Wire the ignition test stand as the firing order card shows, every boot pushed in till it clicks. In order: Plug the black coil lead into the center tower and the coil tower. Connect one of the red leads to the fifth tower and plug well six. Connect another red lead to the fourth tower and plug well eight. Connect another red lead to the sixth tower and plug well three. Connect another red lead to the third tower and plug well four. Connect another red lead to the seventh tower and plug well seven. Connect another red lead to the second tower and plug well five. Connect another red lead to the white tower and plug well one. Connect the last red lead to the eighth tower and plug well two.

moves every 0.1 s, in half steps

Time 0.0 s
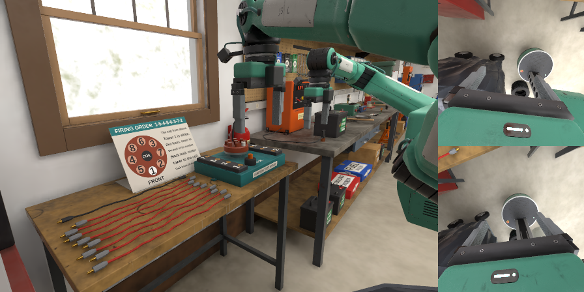C515 R584538461500600501575499566110e653497522 L522525380500600499575500566110e557492296

R504498500 L504498500
R504496500 L504494500
R502488500e498490500 L504486500e498488502
R502476500e498478500 L504476500e498476502
R504466500e498468500 L504466500e496466502
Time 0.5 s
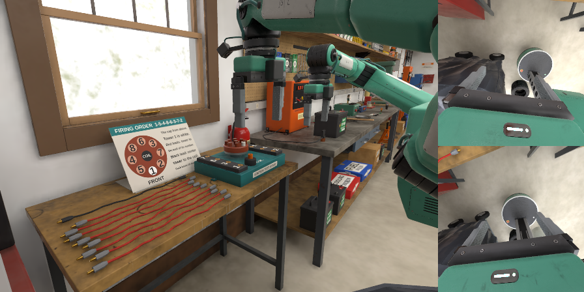C515 R584535461500600501575499566110e653495522 L522521380500600499575500566110e557489296

R504458500e498462500 L504458500e496460502
R504448500e498456498 L502448500e498454504
R504446500e500456498 L502446500e500452504
R504452500e498458498 L504452500e498456504
R504458500e498460500 L504458500e498458502
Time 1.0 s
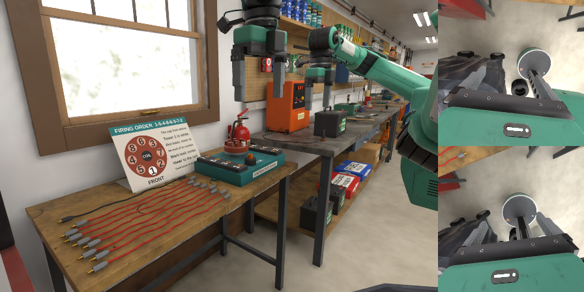C515 R584522461500600501575499566110e653483522 L522509380500600499575500566110e557477297

R502458500e498460500 L504458500e496458502
R502456500e498460500 L504456500e496458502
R504456500e498460500 L504454500e498458502
R504458500e498460500 L504458500e498458502
R504458500e498460500 L504458500e496458502
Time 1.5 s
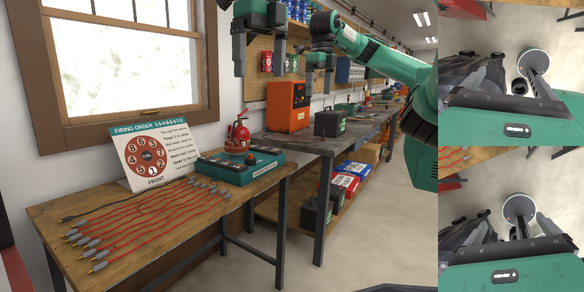C515 R584511461500600501575499566110e653472522 L522497380500600499575500566110e557466297

R504456500e498460500 L504456500e496458502
R504456500e498460500 L504454500e498456502
R504458500e498458500 L504456500e498456502
R504456502e498458500 L504456502e496456502
R504454502e498458500 L504456502e496456502
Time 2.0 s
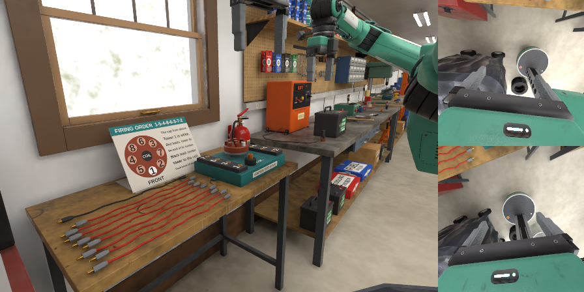C515 R584499461500600501575499566110e653460522 L522486380500600499575500566110e557454297

R502454500e498458498 L504454500e498456502
R504458500e498460498 L504456500e498458502
R504458500e498460500 L504456500e498460502
R504462500e498462500 L504462500e496462500
R504470500e496466502 L504470500e494466499
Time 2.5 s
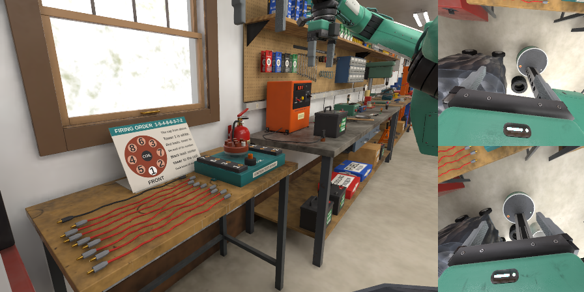C515 R584489461500600501575499566110e653449522 L522476380500600499575500566110e557443297

R504482500e496480502 L504482500e496478500
Re498494500
hold
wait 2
L504496500
R504498500 L502496498
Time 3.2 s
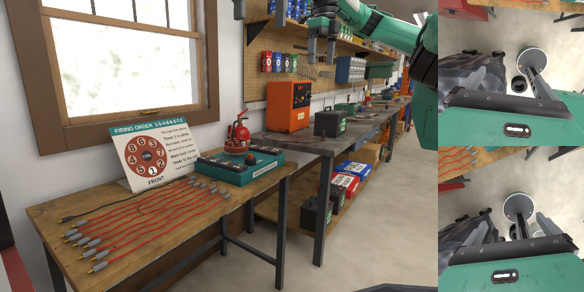C515 R584487461500600501575499566110e653446522 L522474380500600499575500566110e557440296

L500500496
L495506493502500500500
L488510487506500497500
L482516484508502497500
L476524481507502495500
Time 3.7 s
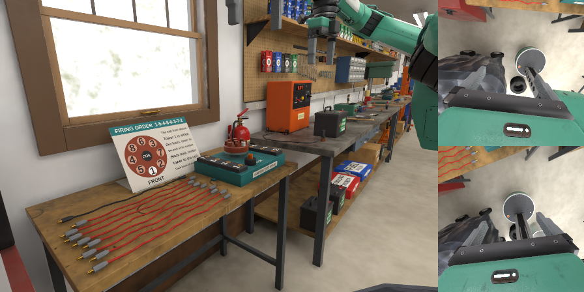C515 R584487461500600501575499566110e653446522 L519476377502600503575497566110e555446294

L471530479507502495500
L470538481507504495500
L468546484509506493500
L464554488509508493500e471564491
L463562494509510493500e464572498
